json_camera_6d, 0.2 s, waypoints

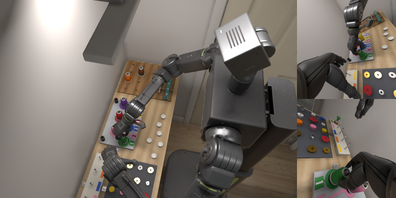R -135 194 1217, 1 55 83, -86 43 -28, 20, tips 12 16 104, 12 60 105, 6 37 53, -8 36 47, -18 35 43. L -146 264 1032, 0 56 83, 39 77 -51, 81, tips 13 10 103, 18 -89 104, 3 -89 105, -11 -90 102, -24 -88 86. Base. Camera 1201, 0 -56 -83
{"right": {"position": [-0.135, 0.194, 1.217], "rotation": [0.515, 0.713, -0.476, -0.857, 0.432, -0.281], "gripper": 0.020, "thumb": [0.012, 0.016, 0.104], "index": [0.012, 0.060, 0.105], "middle": [0.006, 0.037, 0.053], "ring": [-0.008, 0.036, 0.047], "little": [-0.018, 0.035, 0.043]}, "left": {"position": [-0.146, 0.264, 1.032], "rotation": [0.922, -0.321, 0.215, 0.386, 0.766, -0.514], "gripper": 0.081, "thumb": [0.013, 0.010, 0.103], "index": [0.018, -0.089, 0.104], "middle": [0.003, -0.089, 0.105], "ring": [-0.011, -0.090, 0.102], "little": [-0.024, -0.088, 0.086]}, "base": [0.000, 0.000, 0.000]}

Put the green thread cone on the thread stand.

{"right": {"position": [-0.135, 0.197, 1.221], "rotation": [0.514, 0.714, -0.475, -0.858, 0.430, -0.281], "gripper": 0.021, "thumb": [0.012, 0.014, 0.104], "index": [0.012, 0.061, 0.105], "middle": [0.006, 0.037, 0.053], "ring": [-0.008, 0.035, 0.047], "little": [-0.018, 0.035, 0.043]}, "left": {"position": [-0.146, 0.264, 1.032], "rotation": [0.922, -0.321, 0.215, 0.386, 0.766, -0.514], "gripper": 0.081, "thumb": [0.013, 0.010, 0.103], "index": [0.018, -0.089, 0.104], "middle": [0.003, -0.089, 0.105], "ring": [-0.011, -0.090, 0.102], "little": [-0.024, -0.088, 0.086]}, "base": [0.000, 0.000, 0.000]}
